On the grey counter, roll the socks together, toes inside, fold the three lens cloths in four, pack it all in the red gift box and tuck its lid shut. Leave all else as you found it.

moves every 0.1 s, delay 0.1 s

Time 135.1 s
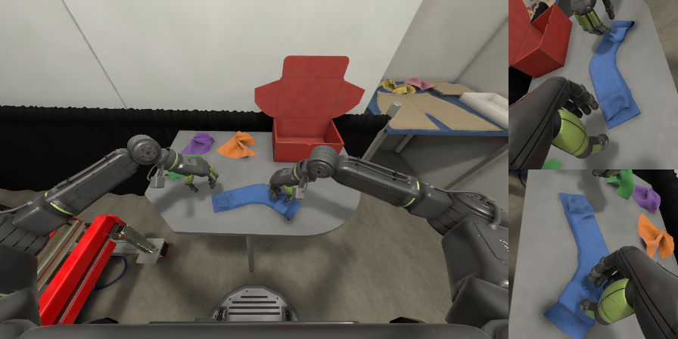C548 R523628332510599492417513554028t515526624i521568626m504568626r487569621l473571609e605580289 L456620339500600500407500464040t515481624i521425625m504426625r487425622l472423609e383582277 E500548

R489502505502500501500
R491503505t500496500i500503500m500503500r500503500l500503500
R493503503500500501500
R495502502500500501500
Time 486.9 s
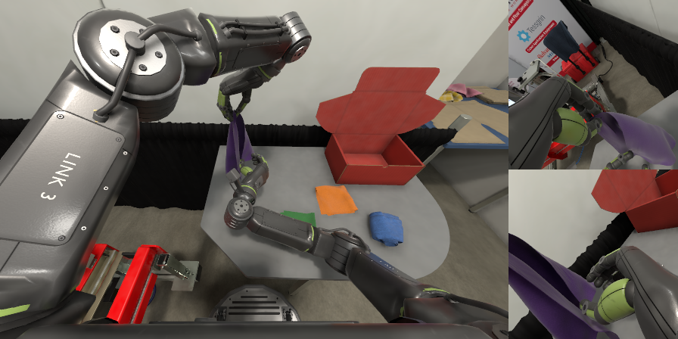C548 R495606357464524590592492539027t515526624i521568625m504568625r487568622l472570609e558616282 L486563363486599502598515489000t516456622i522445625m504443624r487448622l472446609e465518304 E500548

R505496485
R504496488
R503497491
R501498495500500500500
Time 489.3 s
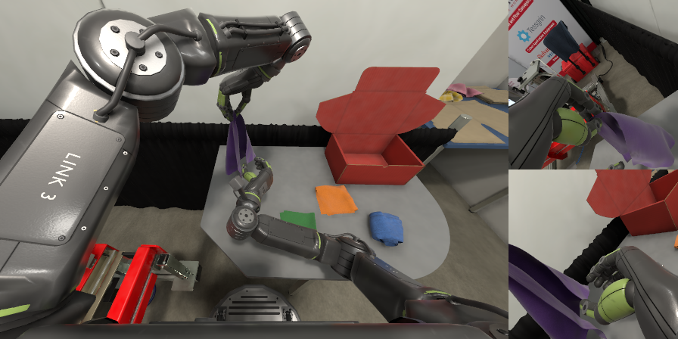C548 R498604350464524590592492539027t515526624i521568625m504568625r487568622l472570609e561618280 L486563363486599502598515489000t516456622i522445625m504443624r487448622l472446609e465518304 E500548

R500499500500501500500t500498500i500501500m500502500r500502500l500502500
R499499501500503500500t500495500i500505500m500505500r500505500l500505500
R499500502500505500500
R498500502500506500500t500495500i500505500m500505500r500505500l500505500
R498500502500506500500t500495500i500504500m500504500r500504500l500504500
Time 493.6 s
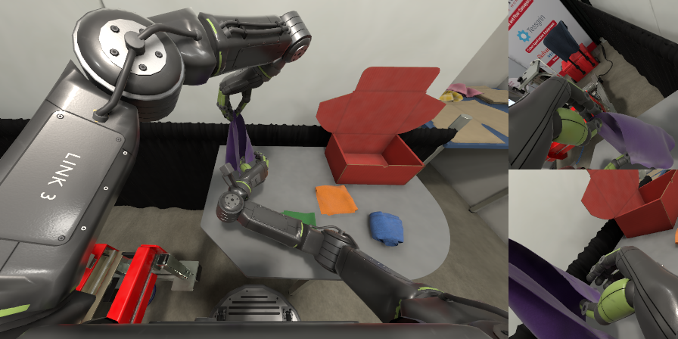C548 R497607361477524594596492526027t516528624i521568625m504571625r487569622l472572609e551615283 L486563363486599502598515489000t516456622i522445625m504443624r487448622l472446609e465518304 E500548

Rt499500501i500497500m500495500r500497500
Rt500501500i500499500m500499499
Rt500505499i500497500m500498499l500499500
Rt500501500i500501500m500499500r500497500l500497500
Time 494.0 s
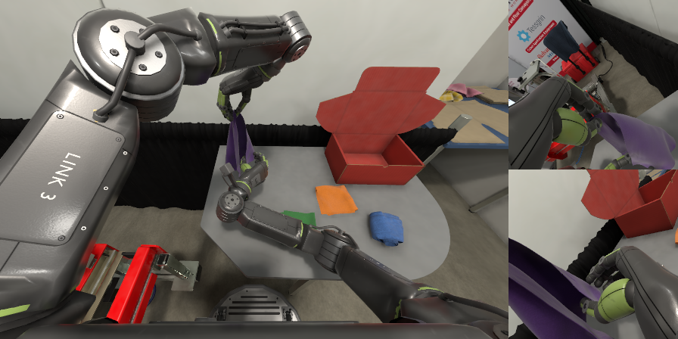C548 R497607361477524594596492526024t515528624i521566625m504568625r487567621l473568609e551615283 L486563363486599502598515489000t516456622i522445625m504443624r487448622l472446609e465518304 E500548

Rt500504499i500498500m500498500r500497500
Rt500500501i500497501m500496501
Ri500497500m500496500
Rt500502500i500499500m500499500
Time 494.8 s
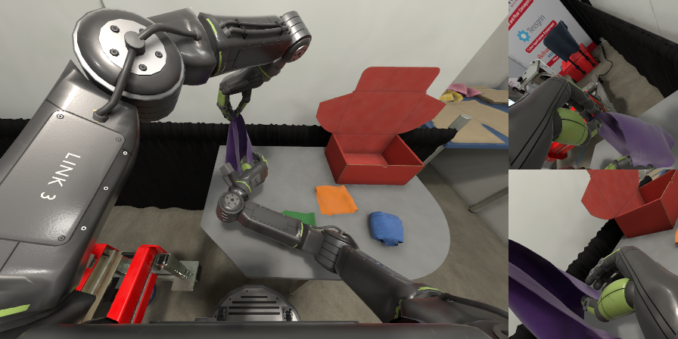C548 R497607361477524594596492526015t515532624i521562625m504563625r487562622l473564609e551615283 L486563363486599502598515489000t516456622i522445625m504443624r487448622l472446609e465518304 E500548

Rt500503499i500497499r500499500
Rt500501500i500498500m500498500r500498500l500497500
Rt500499500m500500499r500497500
Rt500504499i500498499m500499499r500497500
Rt500499500i499500500m500500501
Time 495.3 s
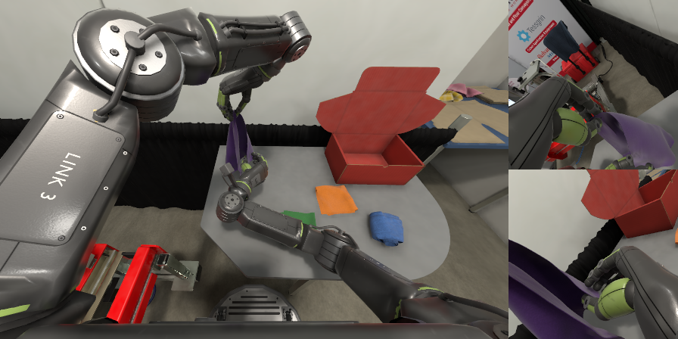C548 R497607361477524594596492526010t515535623i521558625m504561624r487558622l473560609e551615283 L486563363486599502598515489000t516456622i522445625m504443624r487448622l472446609e465518304 E500548

Rt500505499i500497499m500498500
Rt501509497i500495499m500497499
Rt501513496i500493498m500496498r500497500l500497500
Rt499496502i500503501m500501501
Rt500499501i500501500m500500501
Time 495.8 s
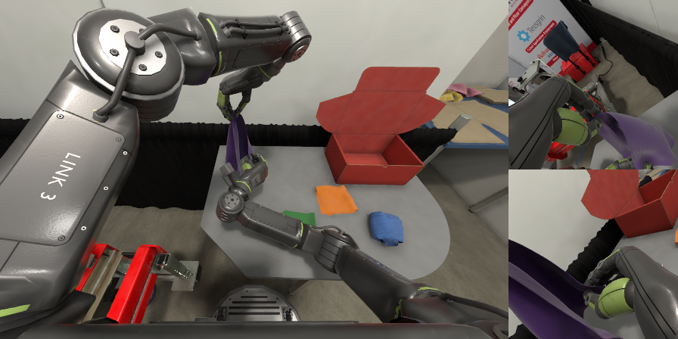C548 R497607361477524594596492526000t516541622i521555624m504558624r487556622l473559610e551615283 L486563363486599502598515489000t516456622i522445625m504443624r487448622l472446609e465518304 E500548

Rt500505499i500497499m500499500r500498500l500498500
Rt501510496i500494498m500496499r500498500l500498500
Rt499498501i500501501m500498500r500498500l500497500
Rt499497502i500500501m500497501r500495500l500494500
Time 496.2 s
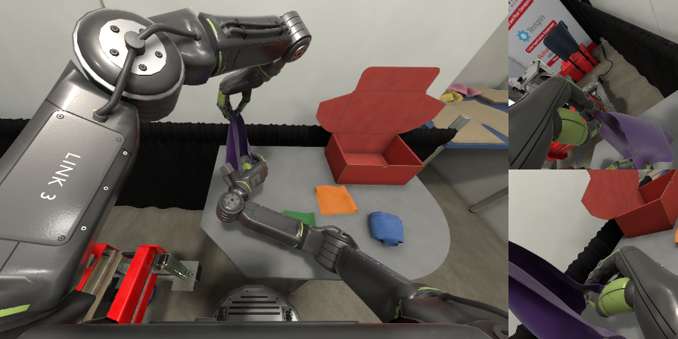C548 R497607361477524594596492526000t516542622i521555624m504557624r487554622l472556610e551615283 L486563363486599502598515489000t516456622i522445625m504443624r487448622l472446609e465518304 E500548

Rt500494502i500503501m500497501r500495500l500494500
Rm500496500r500495500
Rm500495500
Rm500495500r500498500
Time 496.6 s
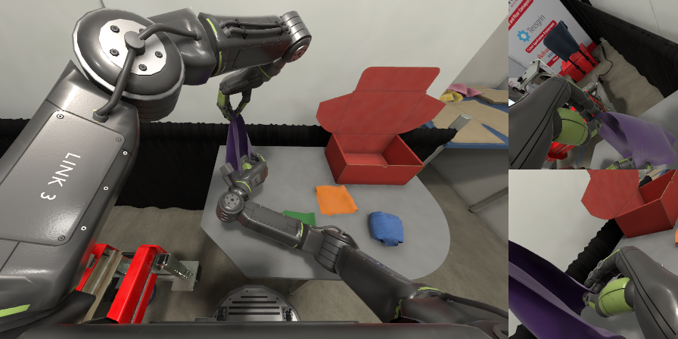C548 R497607361477524594596492526004t515537624i521558625m504554625r487549622l472550610e551615283 L486563363486599502598515489000t516456622i522445625m504443624r487448622l472446609e465518304 E500548

Rm500495500
Rt500502500i500499500m500500499r500502500l500502500
Rt500508498i500495499m500499499r500502500
Rt501514496i499492498m500499499l500501500
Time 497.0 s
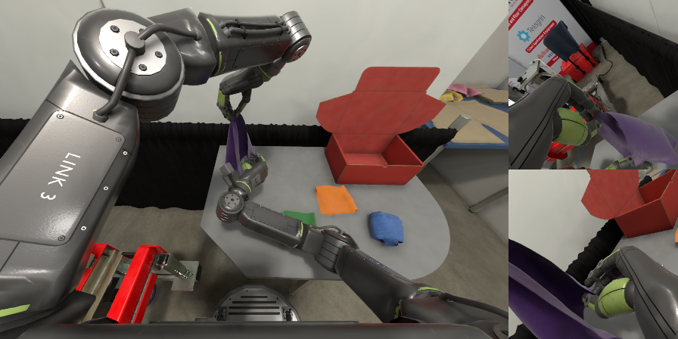C548 R497607361477524594596492526002t515537624i521558625m504549625r487548622l472550609e551615283 L486563363486599502598515489000t516456622i522445625m504443624r487448622l472446609e465518304 E500548

Rt501515495i499492497m500497499
Rr500499500
Rt501512495m501496498l500499500
Ri500493498
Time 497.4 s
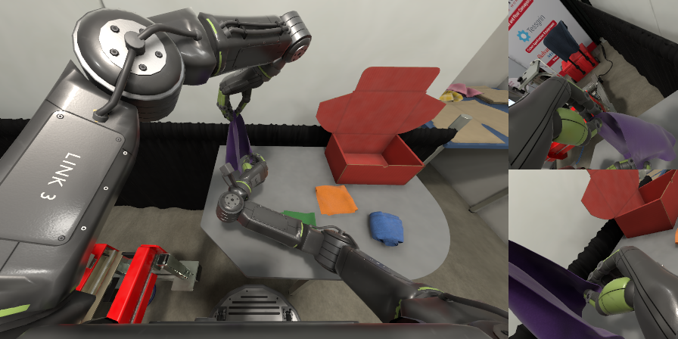C548 R497607361477524594596492526000t515542623i520555625m504550625r487549622l472551609e551615283 L486563363486599502598515489000t516456622i522445625m504443624r487448622l472446609e465518304 E500548

hold
hold
hold
hold
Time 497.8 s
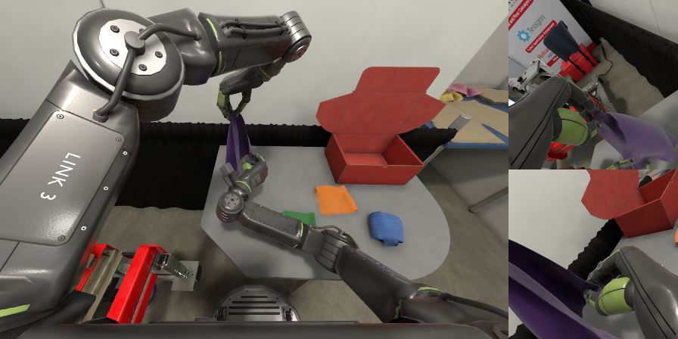C548 R497607361477524594596492526000t516542623i521555625m505550625r487548622l472550610e551615283 L486563363486599502598515489000t516456622i522445625m504443624r487448622l472446609e465518304 E500548

hold
hold
hold
hold
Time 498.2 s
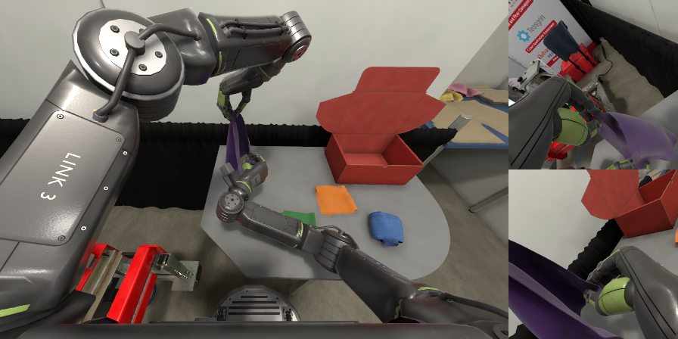C548 R497607361477524594596492526000t516542623i521554625m505550625r487548622l472550609e551615283 L486563363486599502598515489000t516456622i522445625m504443624r487448622l472446609e465518304 E500548

hold
hold
hold
hold
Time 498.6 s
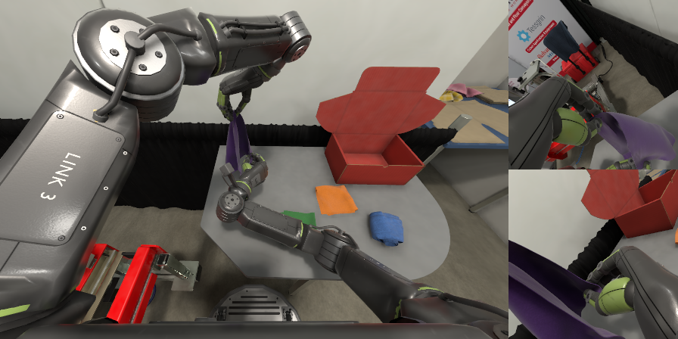C548 R497607361477524594596492526000t516542623i521554625m505550625r487548622l472550609e551615283 L486563363486599502598515489000t516456622i522445625m504443624r487448622l472446609e465518304 E500548

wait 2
R502498498502497500500 L499499499500501499500
R504497497504494502500 L499499499500503499500
R506497496506490503500 L498499498500506499500
R507496496507488504500 L498499498500507499500e486498503
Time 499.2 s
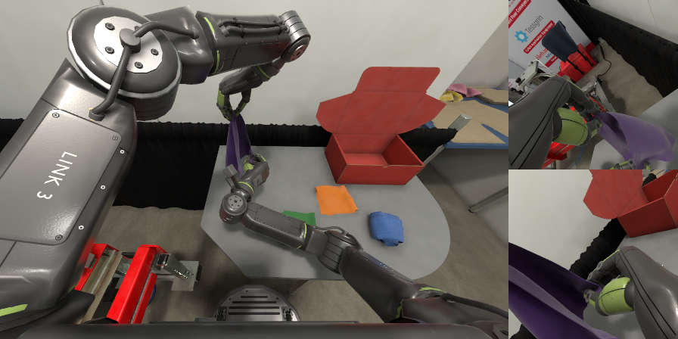C548 R498606360473522594595492530000t516542623i521554625m505550625r487548622l472550609e554616283 L486563363486599502598514487000t516456622i522445625m504443624r487448622l472446609e464517304 E500548

R507496497507488504500 L498499498500507498500
R507496497506487504500 L497499498500507498500
R508496497506487504500 L497499498499507498500e484500502
R508496498505487504500 L497499498499507498500
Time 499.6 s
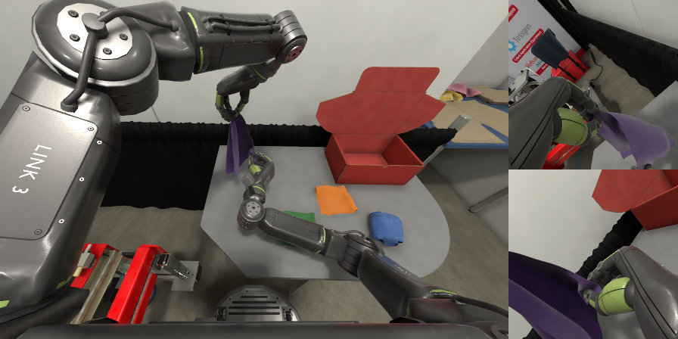C548 R500604359453509588587494548000t516542623i521555625m505550625r487548622l472550609e571616280 L485563363489599503596511475000t516456622i522445625m504443624r487448622l472446609e456516305 E500548

R507496499504487504500 L497499499499507497500
R507495499504487504500 L497499498500507497500
R508494499503486503500e531487499 L497499498500507497500
R508495500502486503500e531484500 L497499498499507497500
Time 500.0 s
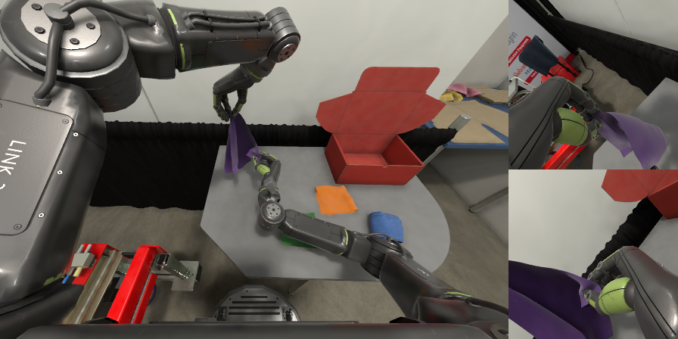C548 R503603358436501577577496564000t516542623i521555625m505550625r487548622l472550609e584612278 L484564362493600503593507465000t516456622i522445625m504443624r487448622l472446609e450514305 E500548

R507495502501486504500 L497499498498507496500
R507495503501486504500 L497499498498508495500e486495498
R507495504501486504500 L496499498498507495500
R508495504501485504500 L496499498497507495500
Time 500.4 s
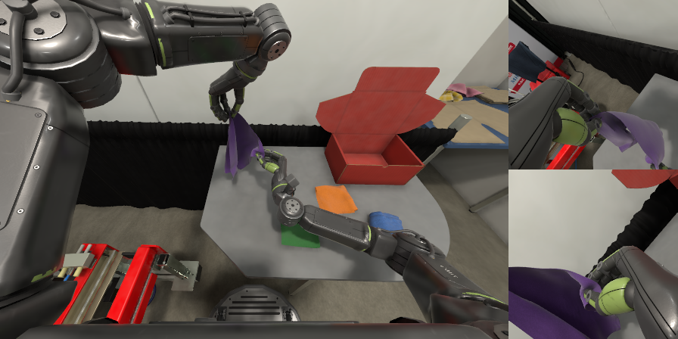C548 R506601359421496562562499579000t516542623i521555625m505550625r487548622l472550609e595606277 L483564362499600501589501455000t516455622i522445625m504443624r487448622l472446609e444512304 E500548

R508495505501485504500 L496500498497507495500
R507495505501486504500 L496500499497507494500
R506495504501486503500 L496500498497507495500
R506495503501485503500 L495500498497507495500
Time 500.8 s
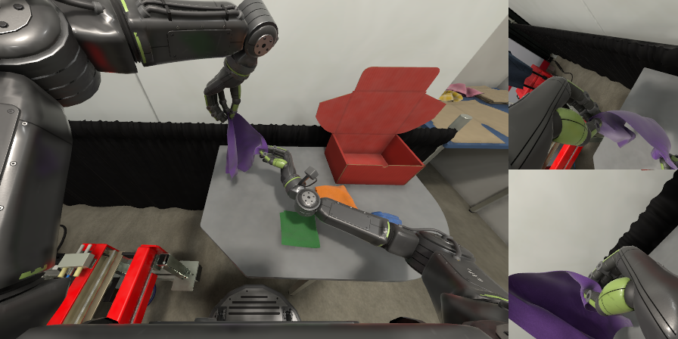C548 R508599360412490546546501589000t516542623i521555625m505550625r487548622l472550609e600602276 L482564362506600496584493447000t516455622i522445625m504443624r487448622l472446609e439513304 E500548

R505495503502486502500 L496500498498507496500
R505496503502487501500e496511490 L497500498499507497500
R504497502501489500500e500501499 L497500498499505499500
R503497501501491499500e508484510 L497500497499504500500
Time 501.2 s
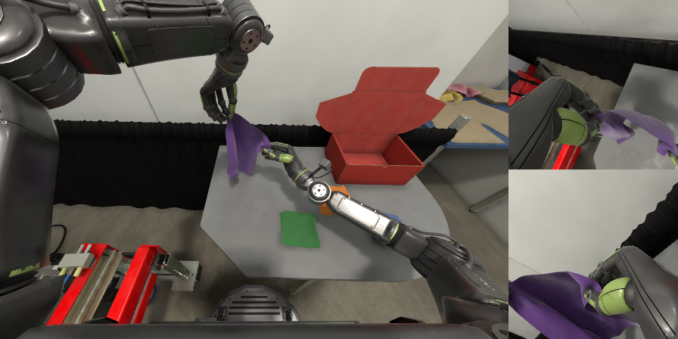C548 R511597362404486524524500597000t516542623i521555625m505550625r487548622l472550609e602603273 L481565361511599492577486438000t515455622i522445625m504443624r487448622l472446609e433514304 E500548

R501495501502492499500 L498500498500504500500
R500495500502490499500 L497499498500505499500
R501494500503488498500 L496500497499506500500
R502493500504486496500 L496500497500507500500
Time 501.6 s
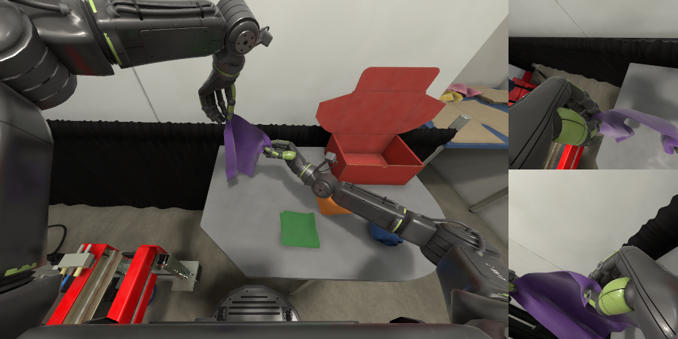C548 R512596362401487510511497599000t516543623i521555625m505550625r487548622l472550609e607588282 L480565361511599490573485433000t515455622i522445625m504443624r487448622l472446609e430514304 E500548

R502493500505485494500t501511496 L497500497500507500500
R502493501505485493500 L496500497500507500500
R501493501505485493500 L496500496500507500500
R501493500505485492500 L496501496500507500500
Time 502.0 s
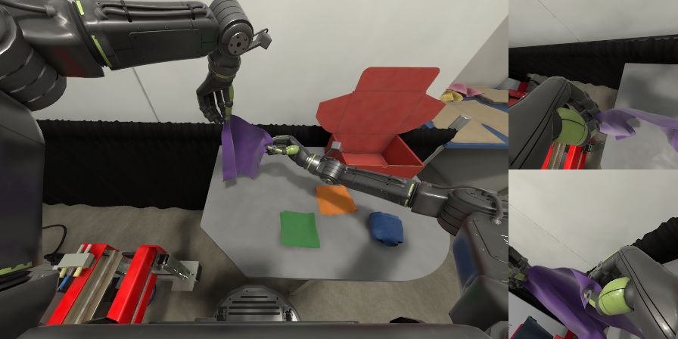C548 R513594362401494491491490599000t516543623i521555625m505550625r487548622l472550609e607575289 L479565360509599489566486426000t515455622i522445625m504443624r487448622l472446609e427514303 E500548

R500493500506486492500 L496501496500507500500
R500492500506488492500m500495498 L495501496500507500500
R500492499505489491500 L495500496500507500500
R501494499504492493500 L497500497500506500500
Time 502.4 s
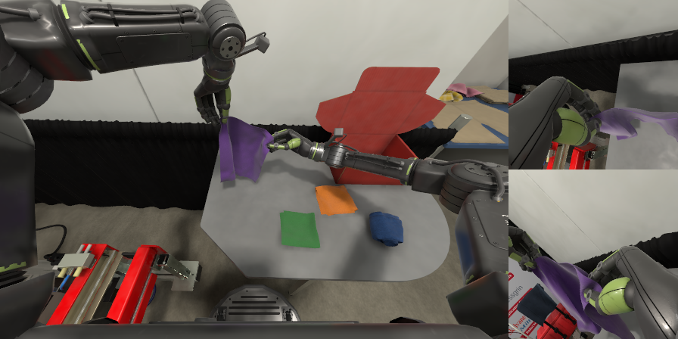C548 R514591361405509469468484593000t516543623i521555625m504550625r487548622l472550609e603562296 L477566358507599488557486419000t515455622i522445625m504443624r487448622l472446609e422514302 E500548

Rt501511496r500499500
hold
hold
Rl500499500
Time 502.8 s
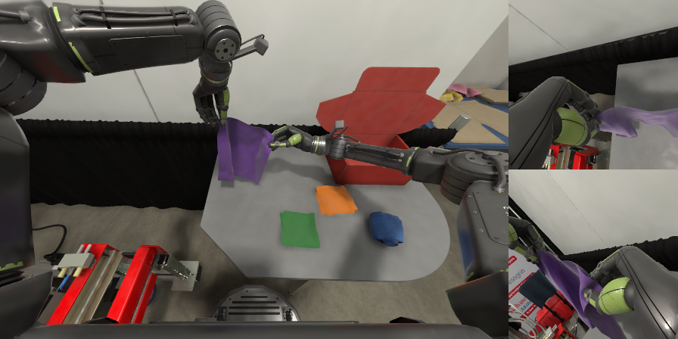C548 R514591361408514464462483591000t516544623i521556625m504550625r487547622l472550609e602560297 L477567358507599487554486417000t515455622i522445625m504443624r487448622l472446609e422515302 E500548

R499497499501499499500 L498499498
R499495499503496496500 L497500497500503499500e496498497
R499493499505494493500 L496500496501506499500
R499491498505495491500 L495501496501508499500
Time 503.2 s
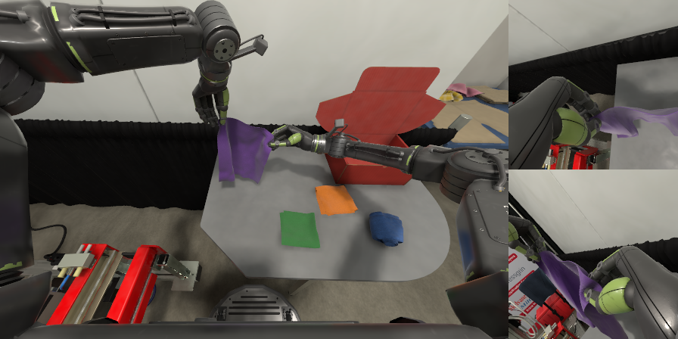C548 R514590361410519461458482589000t516544623i521556625m504550626r487547622l472549610e600557298 L476567358507599487551485415000t515455622i522445625m504443624r487448622l472446609e419514301 E500548

R499490497505496490500 L495501496501508499500
R500491496504496489500 L495502495501508499500
R500491496504496488500 L495502494501508499500
R499489495504497486500 L495502494501508498500
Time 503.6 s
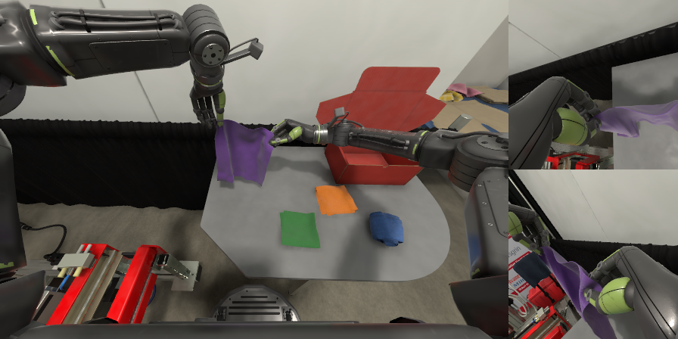C548 R515587360416534458450484585000t516544623i521556626m504550626r487547622l472549609e600548299 L475568356507599488540486410000t515455622i522445625m504443624r487448622l472446609e414515299 E500548

R498488494504497485500 L495502494501508498500
R498489493504497485500 L495502494501508498500
R498490493504497484500 L495502494502508498500
R499489492504497484500 L495502495502508498500
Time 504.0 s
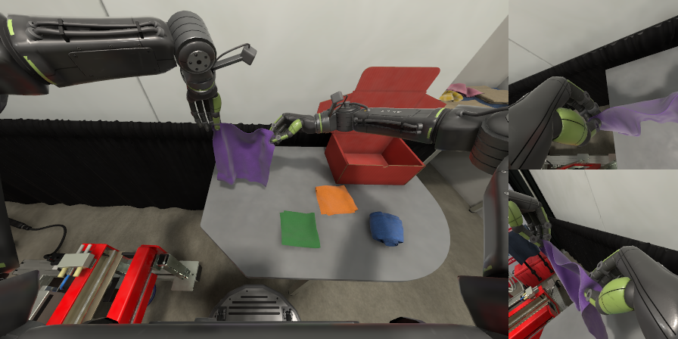C548 R515584358426552457444490582000t516544623i521556626m504550625r487547622l472549609e599538298 L473569354508599488530486406000t515455622i522445625m504443624r487448622l472446609e409517298 E500548

R499489493504497484500 L495502495502507498500
R498491493504497485500 L496502494501507498500
R498492493504497487500 L496502495501506498500
R499492493505497488500 L496502495502506498500
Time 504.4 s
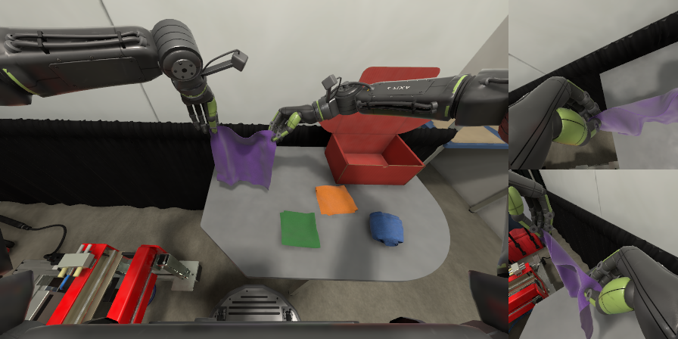C548 R515581356442569457440499580000t516544623i521556626m504550625r487547622l472549609e595524297 L472570353509599490519488403000t514455622i522445625m504443624r487448622l472446609e404519296 E500548

R499492494505498489500 L497502495502506497500
R499493494505499490500 L497501495502505497500
R499494494506501490500 L497501495503504497500
R499494493507502491500 L497501496503505496500
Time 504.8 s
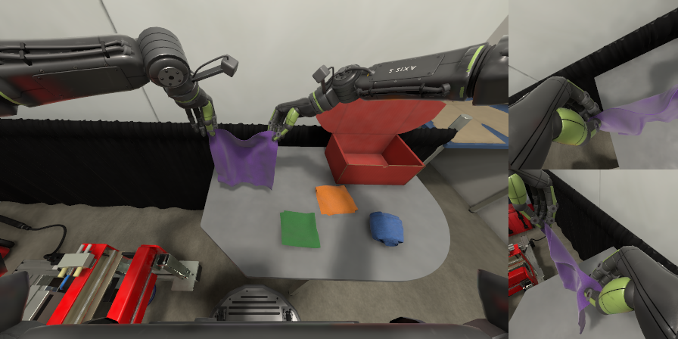C548 R515579354456581461438504578000t516544623i521556626m504550625r487547622l472549609e590515294 L470571351512599491510490401000t514455622i522445625m504443624r487448622l472446609e399522293 E500548

R498493493508503491500 L497501496504505495500
R498494493508505491500 L496501496504504494500
R499494493508506491500e488477486 L496501495504504494500
R499495494508506492500e493483488 L497501495505504493500
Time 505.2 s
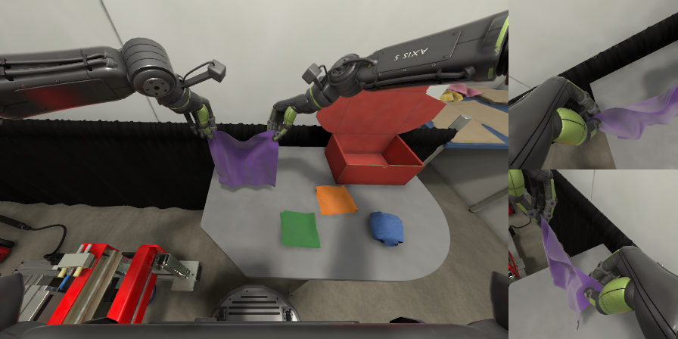C548 R515577351467591474443503582000t516544623i521556626m504549625r487547622l472549609e585501287 L469572350520598496502496400000t514455622i522445625m504443624r487448622l472446609e391527289 E500548

R499497496505504496500e497492494 L498501496505503494500
R500498498 L499500497
hold
hold
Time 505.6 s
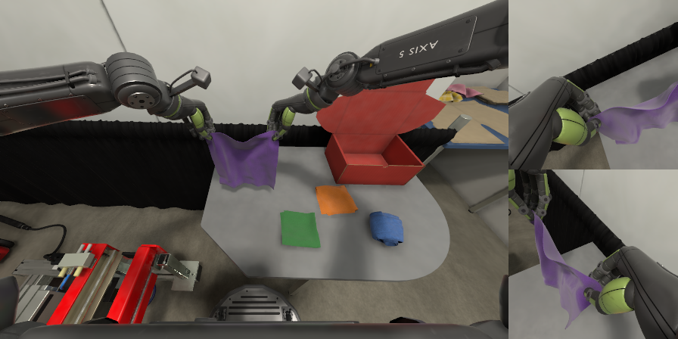C548 R515576351471594481448501585000t516544623i521556626m504549625r487547622l472549609e584499286 L468573349526597500498501400000t514455622i522445625m504443624r487448622l472446609e388529287 E500548

hold
hold
hold
L501499499
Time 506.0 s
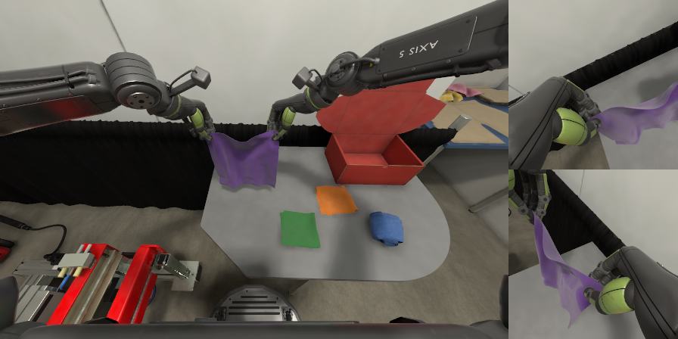C548 R515576351471594480447502585000t516544623i521556626m504549625r487547622l472549609e584499286 L468573349526597500499501400000t514455622i522445625m504443624r487448622l472446609e387529286 E500548

R501499499 L502499499
hold
hold
hold
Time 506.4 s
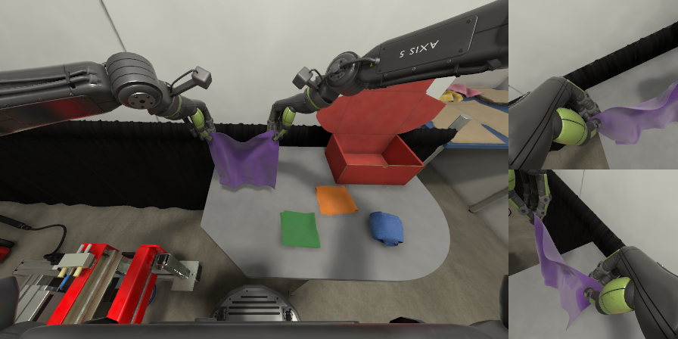C548 R515576351471594480447502585000t516544623i521556626m504549625r487547622l472549609e584499286 L469573349526597500499501400000t514455622i522445625m504443624r487448622l472446609e388529287 E500548

hold
hold
hold
hold
hold
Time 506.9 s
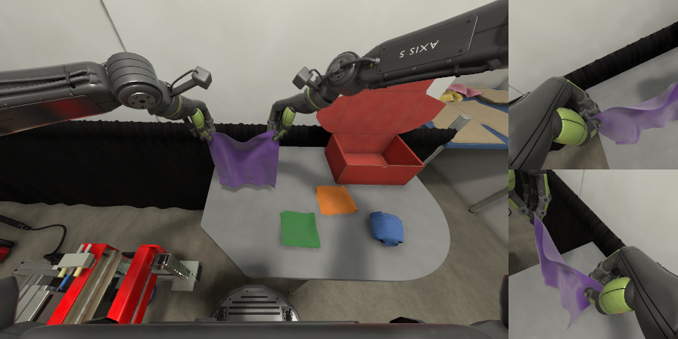C548 R515576351471594480447502585000t516544623i521556626m504549625r487547622l472549609e584499286 L469573349526597500499501400000t514455622i522445625m504443624r487448622l472446609e388529287 E500548

hold
hold
hold
hold
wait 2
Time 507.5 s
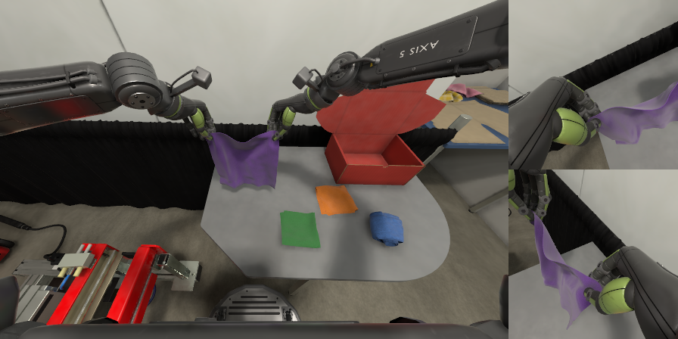C548 R515576351471594480447502585000t516544623i521556626m504549625r487547622l472549609e584499286 L469573349526597500499501400000t514455622i522445625m504443624r487448622l472446609e388529287 E500548

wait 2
R497499497501499501500
R490500495502498503500
R482501493504497506500e499504504
R477499492507497509500e500504504
R477496492509499511500e505505502
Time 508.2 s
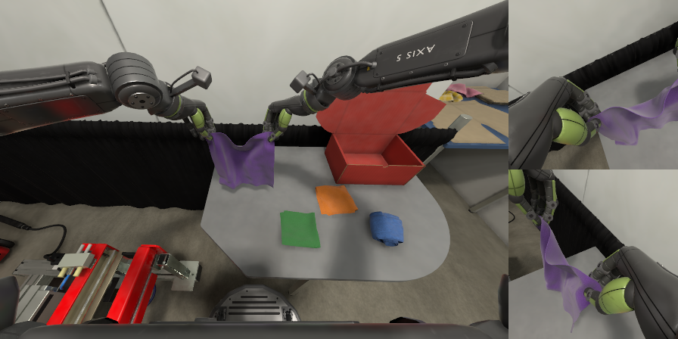C548 R511576349467593483445496584000t516544623i521556626m504549625r487547622l472549609e584500286 L469573349526597500499501400000t514455622i522445625m504443624r487448622l472446609e388529287 E500548

R485493494509504512500e512507500
R495492496509508513500e520511498
R505492498510510513500e530519497
R513496499510512511500e538531498
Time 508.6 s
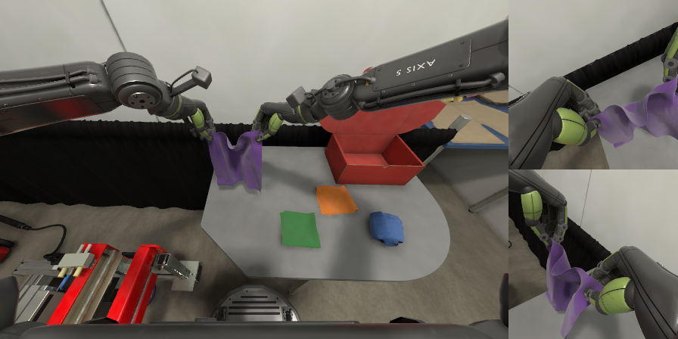C548 R503573348450586500454473585000t516544623i521556626m504549625r487547622l472549609e593505286 L469573349526597500499501400000t514455622i522445625m504443624r487448622l472446609e388529287 E500548

R517499500509513509500e542542499
R519502499507512507500e540548498
R519502499506511505500e535548496 L500499499
R517503498506509504500e526542495
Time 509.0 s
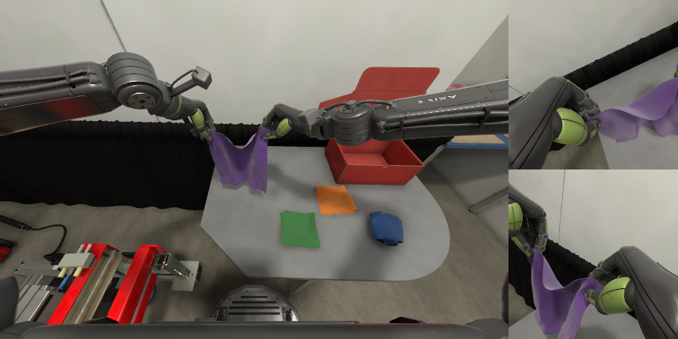C548 R509573349442579518472460587000t516544623i521556626m504549625r487547622l472549609e606519285 L469573349526597500499501400000t514455622i522445625m504443624r487448622l472446609e388529287 E500548

R514503497505507503500e519534495
R511502497504505503500e513526495
R509501498503504502500e510519495
R506501498502503502500e506515497
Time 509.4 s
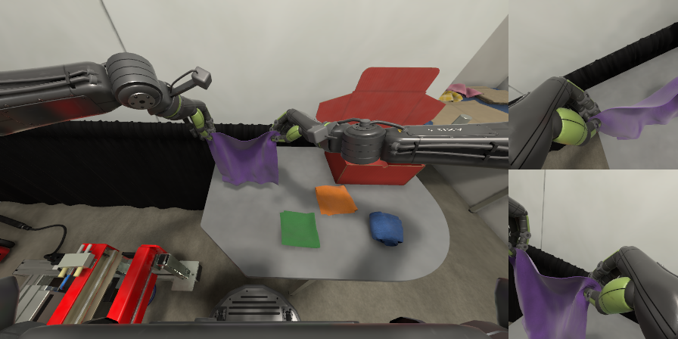C548 R516575348441574531484452586000t516544623i521556626m504549625r487547622l472549609e616535282 L468573349526597500499501400000t514455622i522445625m504443624r487448622l472446609e387529287 E500548

R502500499
hold
hold
hold
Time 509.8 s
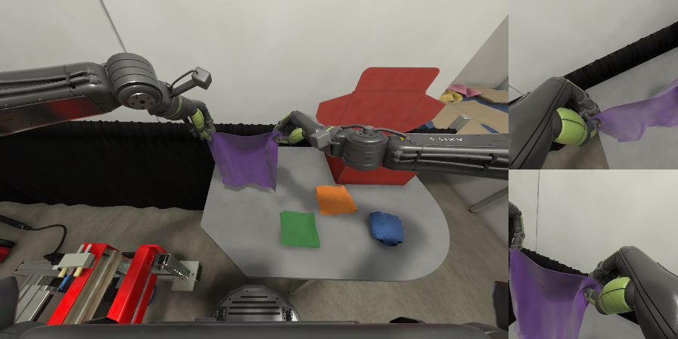C548 R517575349440573533487450586000t516544623i521556626m504549625r487547622l472549609e616537281 L468573349526597500499501400000t514455622i522445625m504443624r487448622l472446609e387529287 E500548

hold
hold
hold
R499498500500501499500
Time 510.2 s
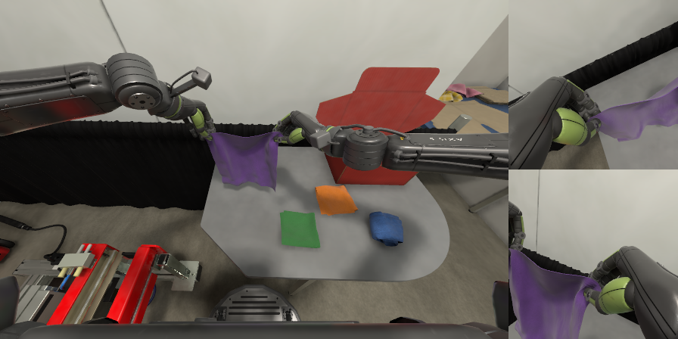C548 R517575349440573533487450586000t516544623i521556626m504549625r487547622l472549609e616537281 L468573349526597500499501400000t514455622i522445625m504443624r487448622l472446609e388529287 E500548

R498496503500502497500e495497505
R497494505499503496500e494498507 L500499499500500499500
R495493507499504494500e492498510
R493491509498505492500m500496498e489499514
